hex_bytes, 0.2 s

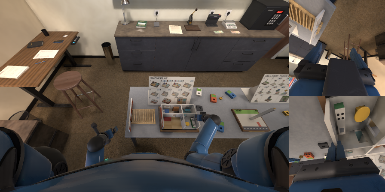R 460 854 363, 1 87 49, -100 0 1, 7. L -241 733 198, -6 87 50, -90 17 -40, 94. Base. Head 0 56. Camera 951, 0 83 56, 100 0 0

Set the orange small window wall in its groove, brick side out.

7F58037EC800800800FFF80080080080080080000B800800800800800
